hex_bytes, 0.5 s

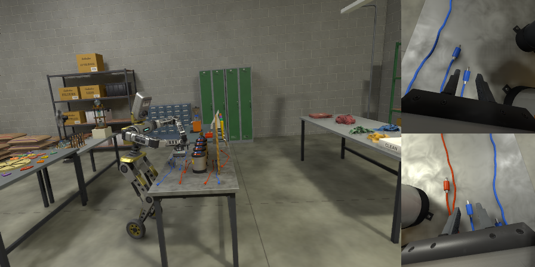R -247 705 2014, -2 87 -50, -100 0 5, 36. L -221 705 2522, 1 87 50, 100 0 -3, 37. Base. Camera 1500, -2 21 98, 100 7 0

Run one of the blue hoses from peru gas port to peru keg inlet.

7278049617E1803831AC372E7FF9657DA80280AAA7800800800
